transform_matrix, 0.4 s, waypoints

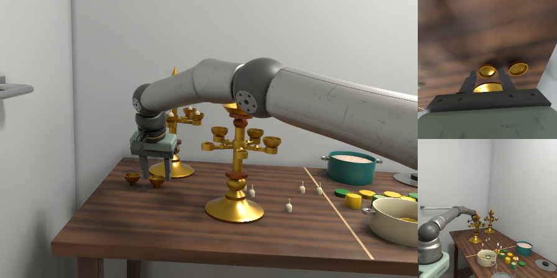R 813 -30 39, 20 -28 -94, 81 59 0, 51. Base. Camera -4 566 376, 71 -67 -23, -68 -73 5
matrix: -0.555 0.807 0.200 0.813 0.758 0.590 -0.278 -0.030 -0.343 -0.003 -0.940 0.039; gripper: 0.051
base: 0.000 0.000 0.000

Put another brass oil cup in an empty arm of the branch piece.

matrix: -0.555 0.807 0.201 0.813 0.758 0.590 -0.278 -0.029 -0.343 -0.002 -0.939 0.031
